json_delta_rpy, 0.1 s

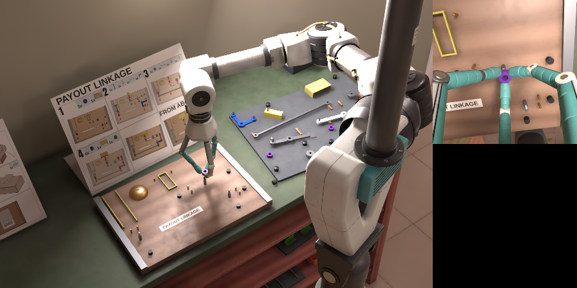R 510 -101 73, 0 0 -100, -83 -56 0, 12, tips 0 -12 199, 10 6 199, -11 7 199. Base. Camera -371 800 1395, 49 -53 -70, -76 -65 -4

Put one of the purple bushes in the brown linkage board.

{"arm": {"position": {"x": 0.6, "y": 0.5, "z": -1.9}, "grip": 0.00}}
